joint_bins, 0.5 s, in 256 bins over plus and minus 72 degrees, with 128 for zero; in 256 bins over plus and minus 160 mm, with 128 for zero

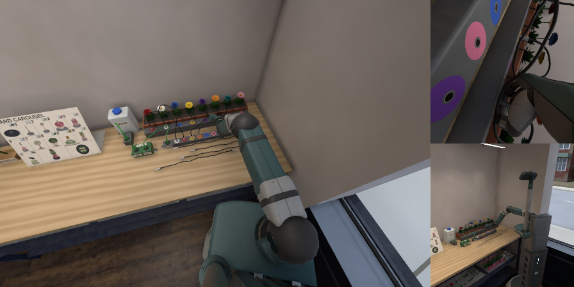R joints -25 80 69 -37 -68, 765 295 67, 84 -23 -50, 30 95 5, 1, tips 14 35 105, 18 57 108, 7 45 64. Torso joints 775. Base. Head 10 57. Camera 8 185 893, 53 9 -84, 17 -99 0

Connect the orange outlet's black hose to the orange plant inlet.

128 126 130 128 128 39 127 111 135 124 147 134 128 127 136 128 128 128 128 128 128
